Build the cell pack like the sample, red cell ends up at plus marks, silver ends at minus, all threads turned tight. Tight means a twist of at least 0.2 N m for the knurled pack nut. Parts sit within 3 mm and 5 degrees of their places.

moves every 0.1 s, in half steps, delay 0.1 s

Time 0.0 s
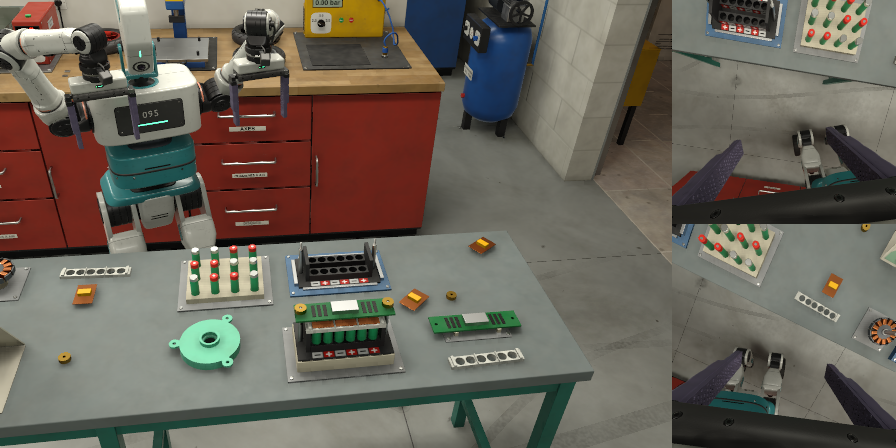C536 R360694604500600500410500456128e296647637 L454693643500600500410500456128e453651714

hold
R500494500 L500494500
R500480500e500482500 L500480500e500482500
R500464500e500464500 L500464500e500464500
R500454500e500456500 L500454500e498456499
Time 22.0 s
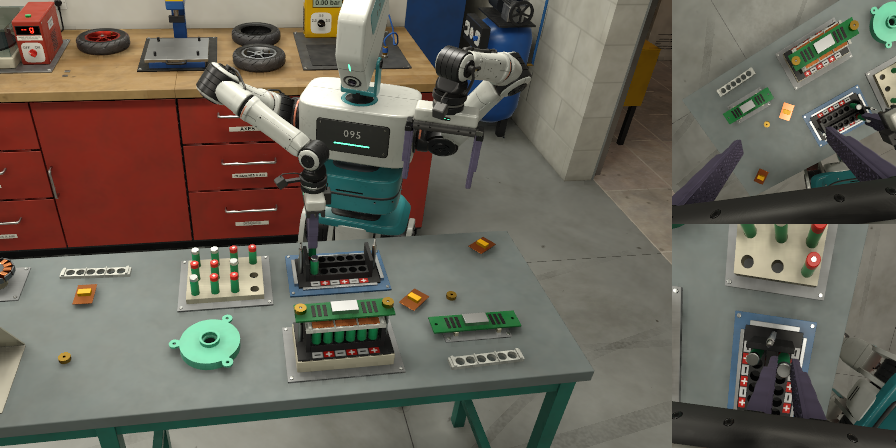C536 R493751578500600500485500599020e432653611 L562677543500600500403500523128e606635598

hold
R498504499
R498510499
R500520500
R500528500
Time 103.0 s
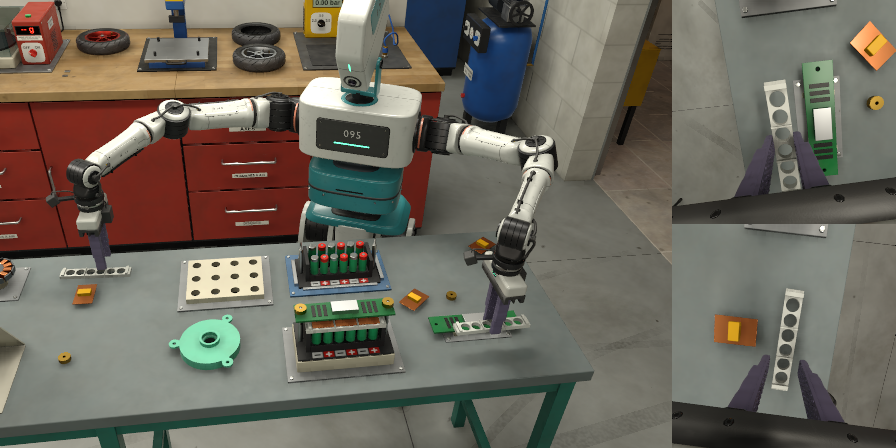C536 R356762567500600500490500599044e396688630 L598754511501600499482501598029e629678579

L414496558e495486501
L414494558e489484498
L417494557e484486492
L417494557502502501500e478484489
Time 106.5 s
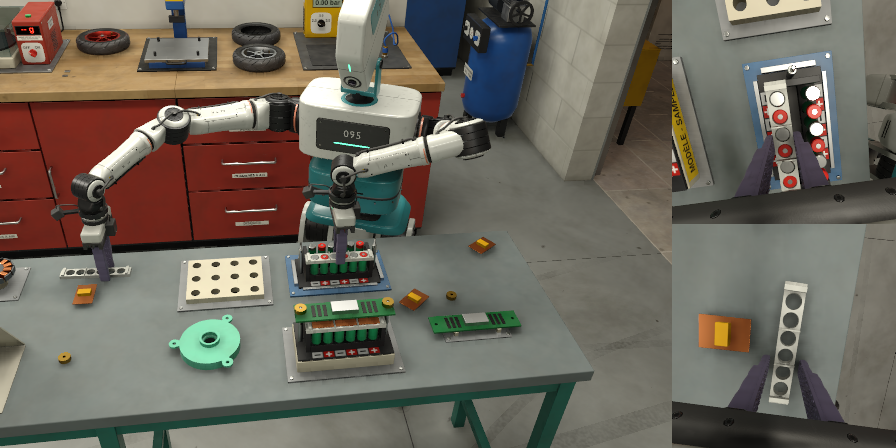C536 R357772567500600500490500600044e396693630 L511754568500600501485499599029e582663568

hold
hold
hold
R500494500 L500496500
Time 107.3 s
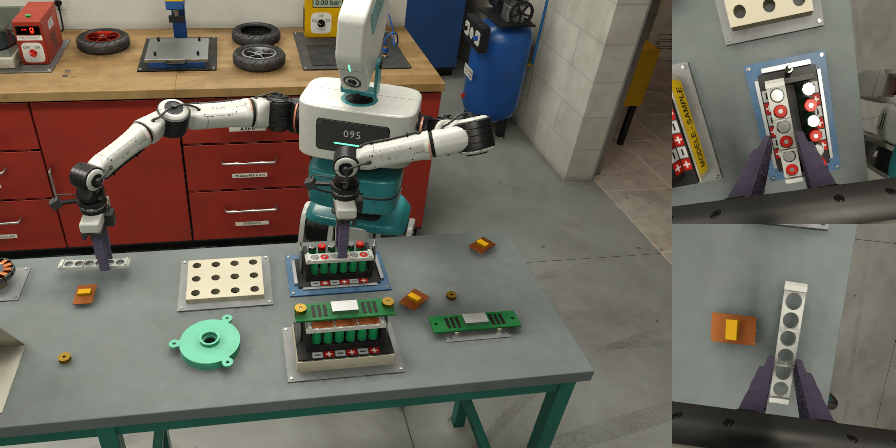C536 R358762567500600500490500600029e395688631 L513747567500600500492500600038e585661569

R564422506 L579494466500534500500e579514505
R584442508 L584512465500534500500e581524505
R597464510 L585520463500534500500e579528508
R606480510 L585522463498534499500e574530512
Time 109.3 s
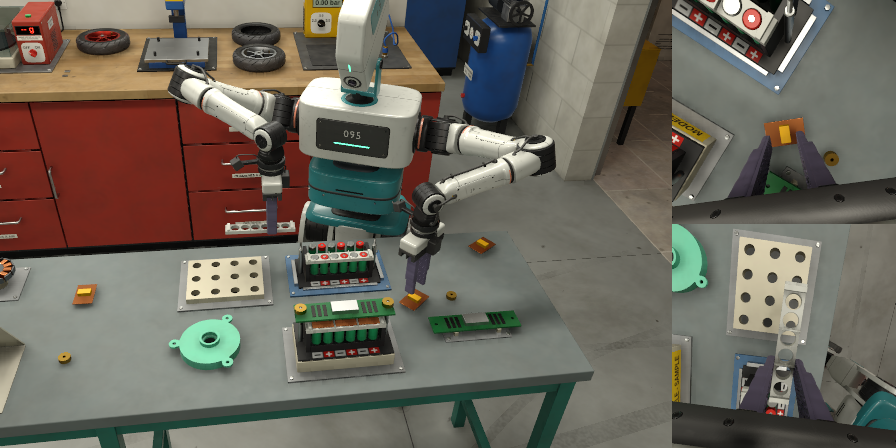C536 R469738577499600500487500599029e410661625 L560759547500600500564500576038e627678578

R607490508e570470454
R607490508e575474454
R607492508e577480458
R605492507e582484461
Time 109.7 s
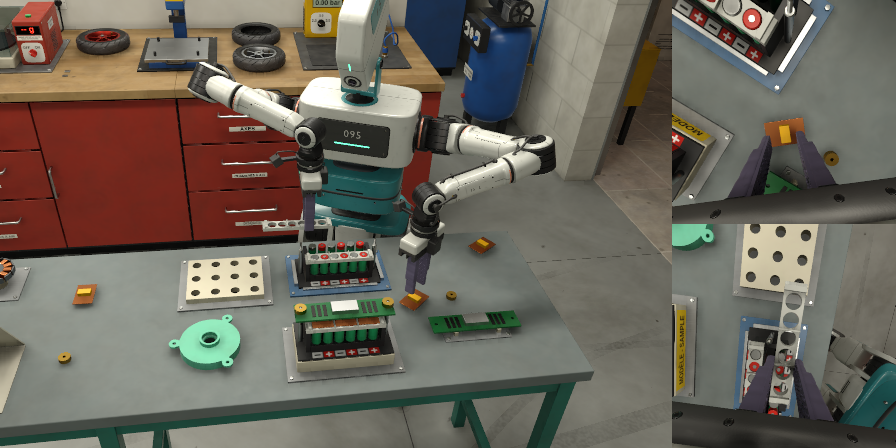C536 R493736580499600500486500599029e425654614 L560759547500600499564500576038e627677578

R603500508500498500500e584490465
R595514508e581498467
R564544506e555512470
R527566502e526522476
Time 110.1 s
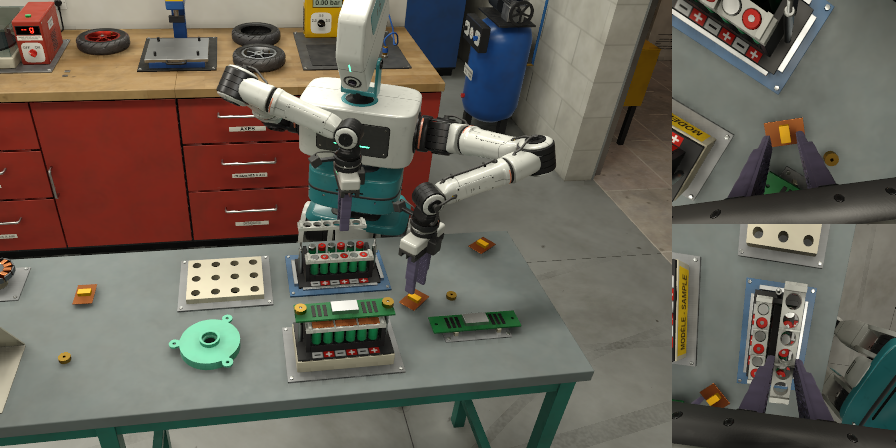C536 R515738581499600500486500599029e445652606 L560759547500600500564500576038e627678578

R504564500e509522482
R500546500 L500500500
R500522500
R498506499
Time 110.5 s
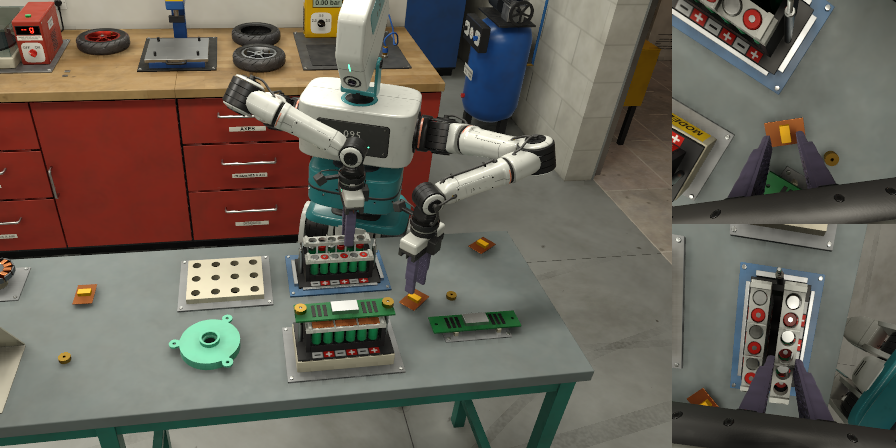C536 R516750582500600500486500599029e449656602 L560759547500600499564500576038e627677578

hold
hold
R500502500 L502524501502500501497
R502506501 L503546502
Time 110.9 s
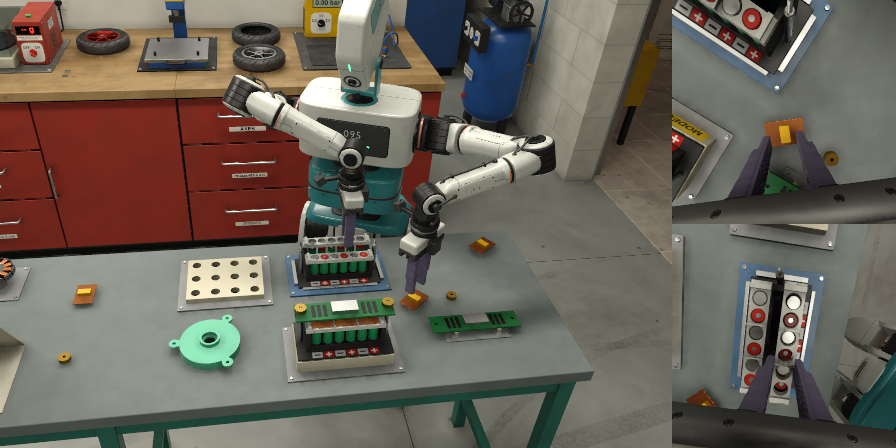C536 R516750582500600500486500599029e449657602 L560760547500600500564501576038e627678578

R502512501 L503548499e497514493
R499516502 L501536498e494506494
R499516502498500499500 L500518500
R500512500 L499506502
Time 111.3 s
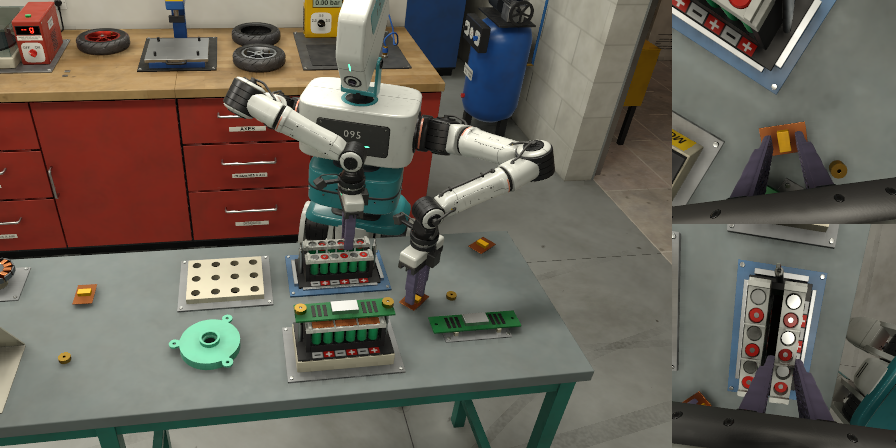C536 R516753582500600500486500599029e449658601 L560769547500600501564500576035e626680576

hold
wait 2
R500500500500500500510 L501500498500500500474
R500500500500500500509
L500500500
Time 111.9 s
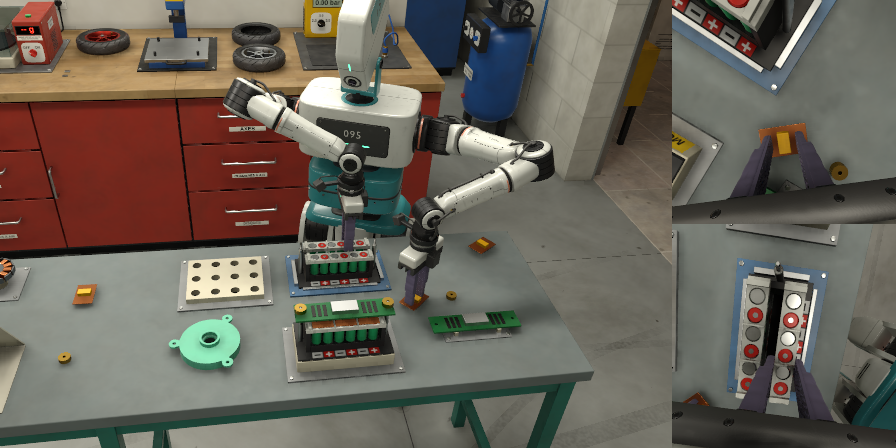C536 R516754582500600499486501599029e449658601 L560769547500600500565500576035e626681576

hold
hold
hold
R500484500 L500482500500496500500
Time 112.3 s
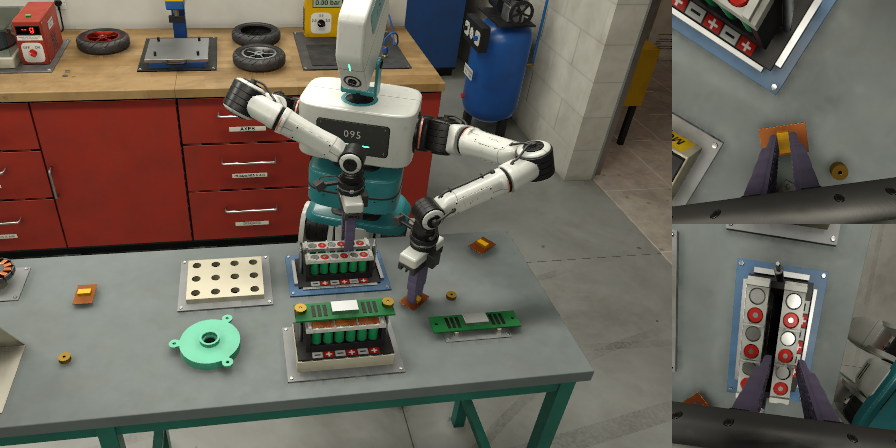C536 R516754582500600499486501599038e449658601 L560769547500600500564500576017e626681576

R497456501 L499452502500488500500
R477446507 L491426506500480500500
R445458518 L482410515501474498500
R420472524 L467410524501470498500e481452505
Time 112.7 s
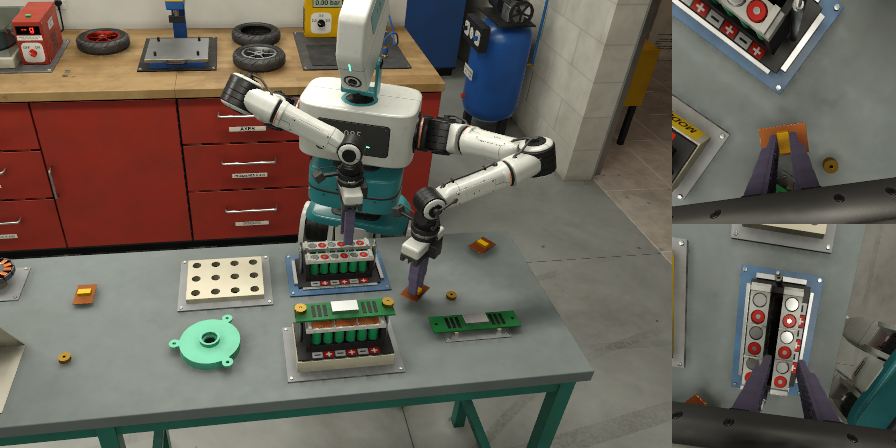C536 R514747582500600499486501599038e446655603 L560760548499600500557500582017e627678578

R411480528e417490548 L453420535501468498500e469450500
R410486530e419494554 L444436546501470498500e461454495
R410486530502500501500e418502558 L436450552500470500500e453456493
R410486530e421510562 L426462556500470500500e445458490
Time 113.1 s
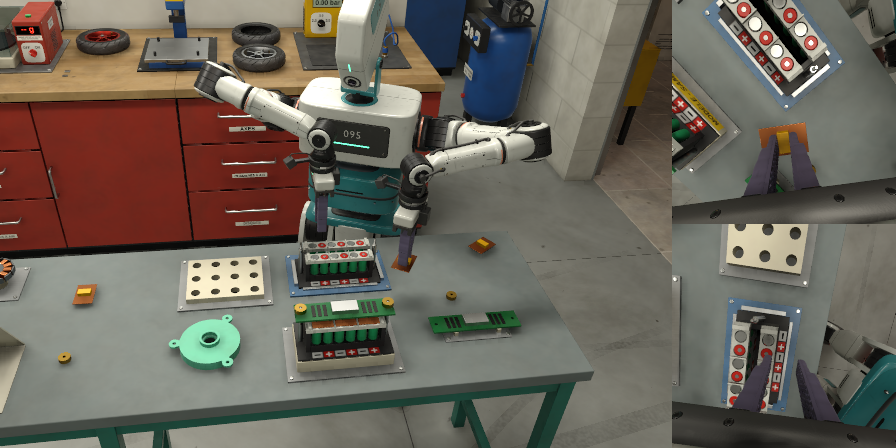C536 R495742588500600499486501599038e427653614 L550742555500600500537500593017e621667578

R410486530e425514567 L423468558502470501500e438458491
R408488529502500501500e426520572 L424480559502468501500e432460492
R410486530e430526577 L424496559500468500500e427466493
R415486528e441530574 L437518551500468500500e434478493
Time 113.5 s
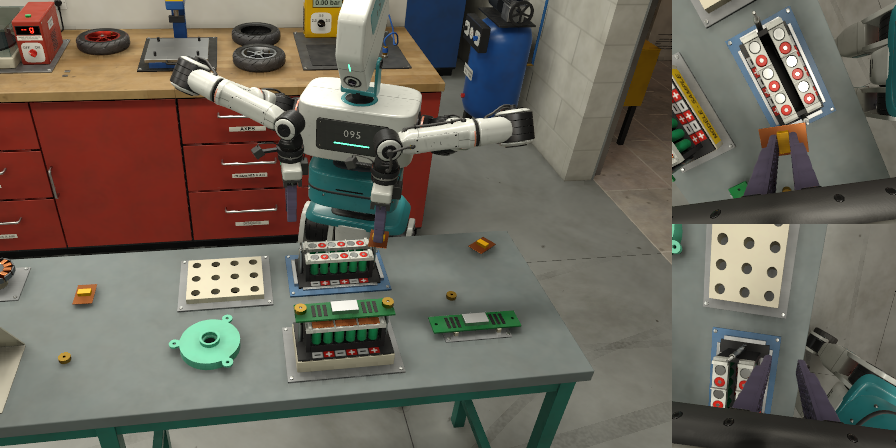C536 R475739595501600499486501599038e409656630 L533735568500600500514500599017e607658576

R423488523e452532567 L458544535502470501500e452496490
R447492515e469524547 L478556517501474503500e470508489
R478496505 L492548505501478503500e485510491
L500530500502486501500
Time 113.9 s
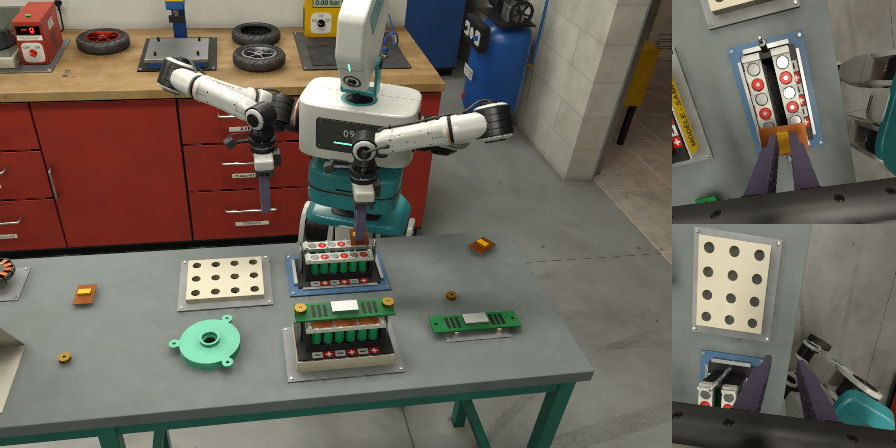C536 R459736600501600499486501599038e398663645 L523743576500600500491500600017e595655574

R500500500
L500502500
hold
hold
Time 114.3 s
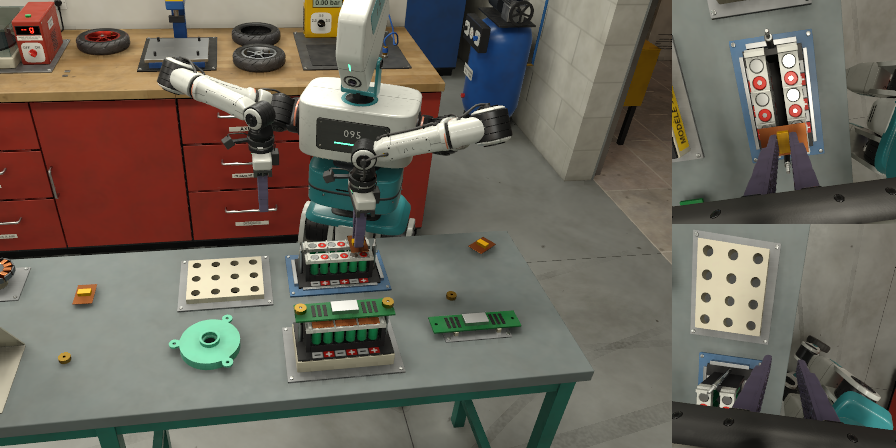C536 R458736600500600500486500599038e398663645 L523747576500600501485499599017e594657573

L500502500498502499500
L498508499
L498512499499502502500
L501516498
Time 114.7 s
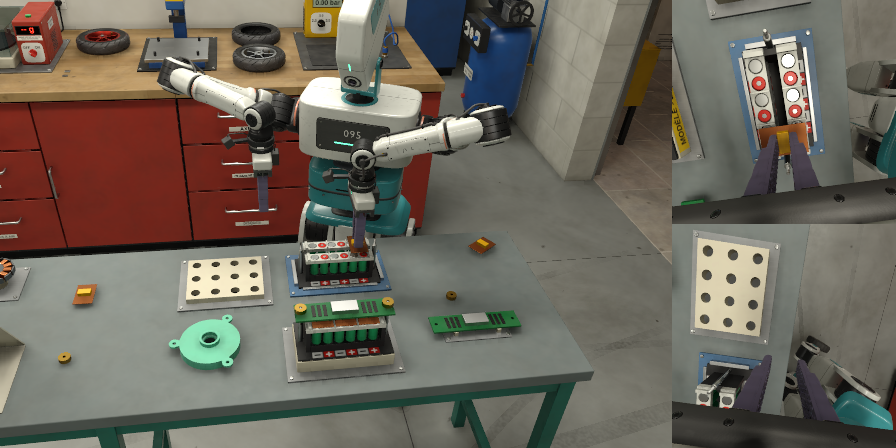C536 R458736600500600500486500599038e398663645 L523748576500600500486500599017e593657573

L503514499
L500510500
hold
hold
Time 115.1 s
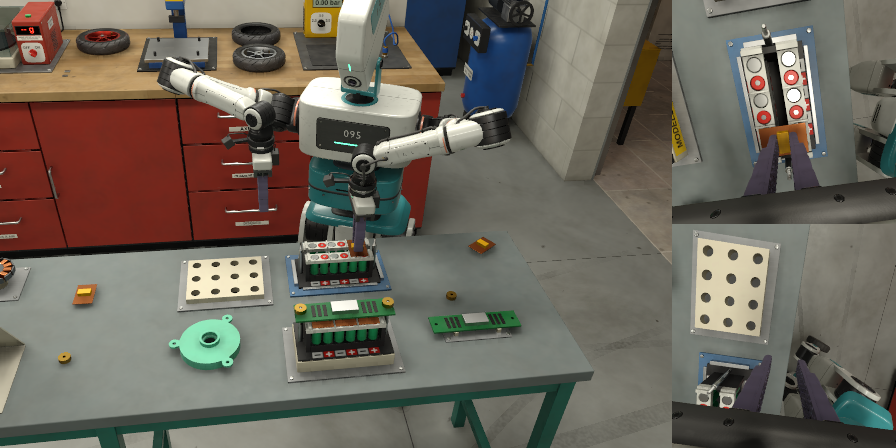C536 R458736600500600500486500599038e398663645 L523751576499600500487500599017e594658572

hold
L500500500500500500510
L500500500500500500509
hold
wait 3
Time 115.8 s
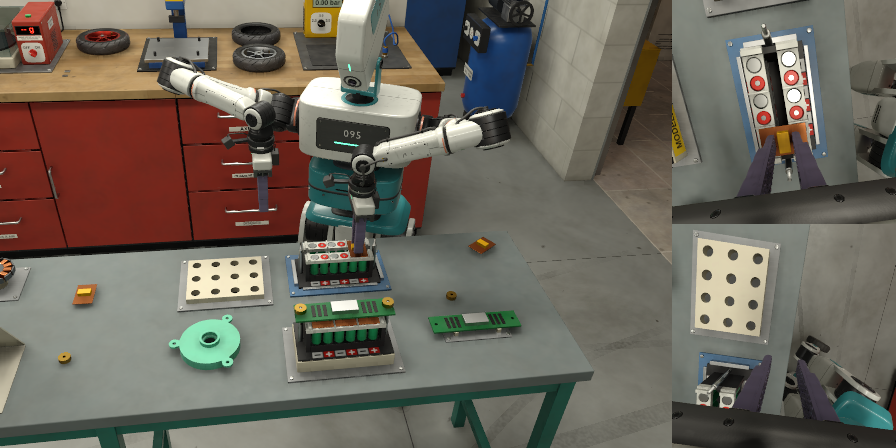C536 R458736600500600500486500599038e398663645 L523751576499600500487500599026e594658572

L500484500
L500458500
L500438500e509474520
L500432500
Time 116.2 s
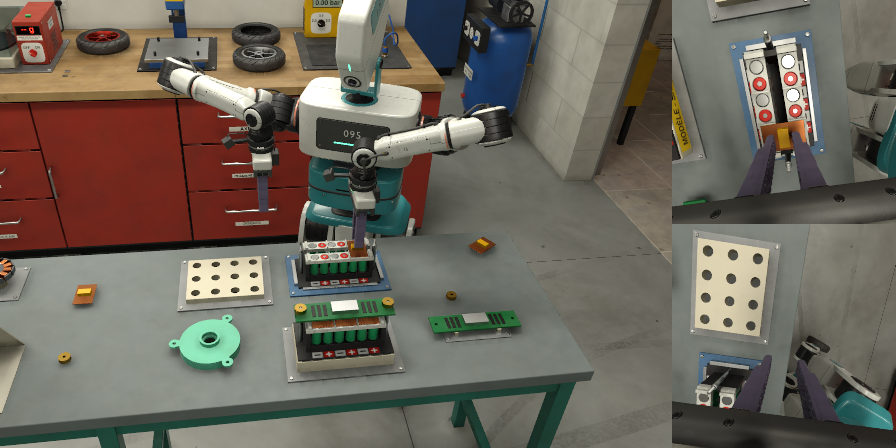C536 R458736600500600500486500599038e398663645 L523745576499600500487500599026e595657573

L502448501
L502476501
hold
hold
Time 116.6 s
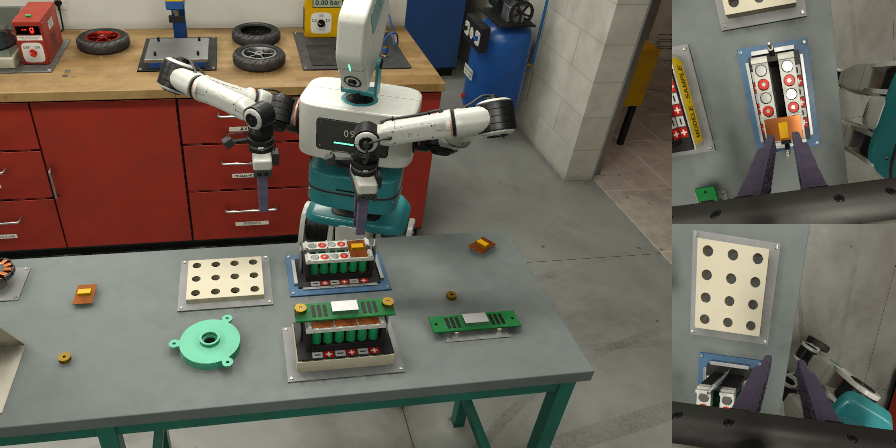C536 R458736600500600500486500599038e398663645 L523736576499600500486500599026e597653576

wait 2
B500500504
B500500516
B500500532
R503500499 B500500547
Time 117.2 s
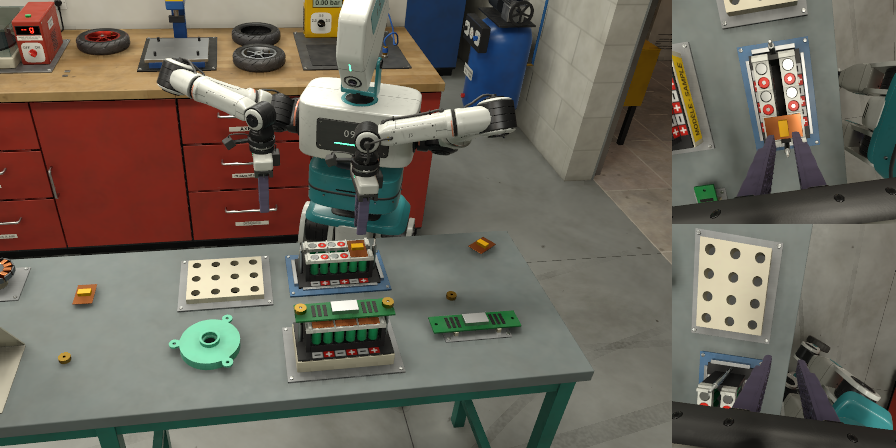C536 R459736599500600500484500599038e398663642 L524736576500600500484500599026e598653577

B500500558
R503500499 B500500565
L502500501 B500500566
B500500562
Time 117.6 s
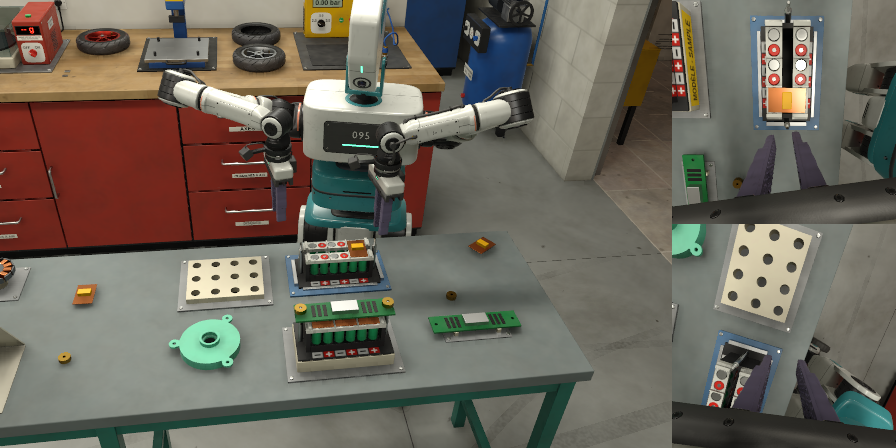C536 R472736588500600500467500594038e404663620 L539736577500600500468500595026e612653591

B500500554
B500500543
R498500499 L498500499 B500500528
hold
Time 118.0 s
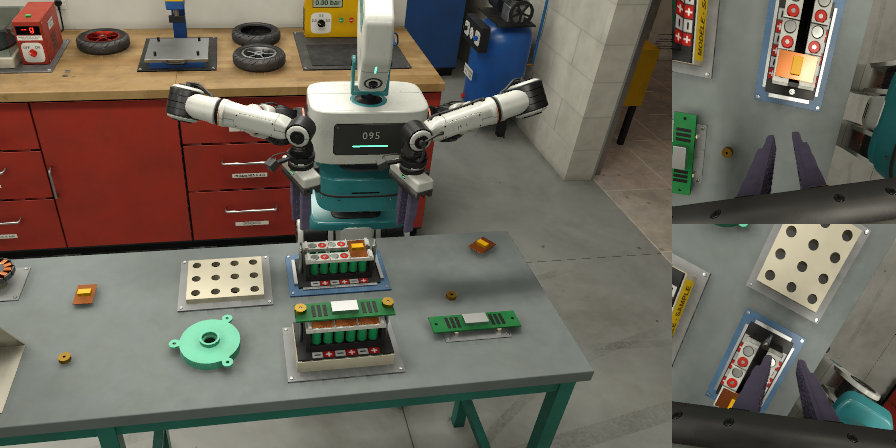C536 R486736580500600500452500587038e413663600 L554736581499600500452500588026e623653607

R497500501
L497500501
hold
hold
